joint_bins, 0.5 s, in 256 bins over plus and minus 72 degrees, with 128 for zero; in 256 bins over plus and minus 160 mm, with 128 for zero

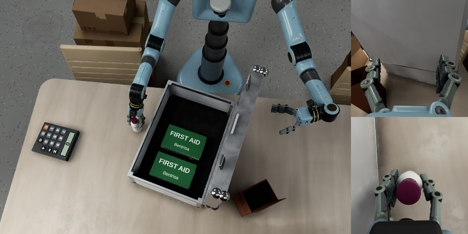R joints 41 15 68 10 -81 8, 667 -394 81, 42 -10 -90, -24 -97 -1, 45. L joints 63 23 39 -83 95 -95, 676 257 354, 23 -97 -9, -94 -20 -27, 104. Torso joints 417. Camera 1193 -89 1637, -36 -6 -93, -11 99 -2

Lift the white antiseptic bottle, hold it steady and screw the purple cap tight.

129 129 131 128 124 128 101 128 128 128 128 128 128 255 128
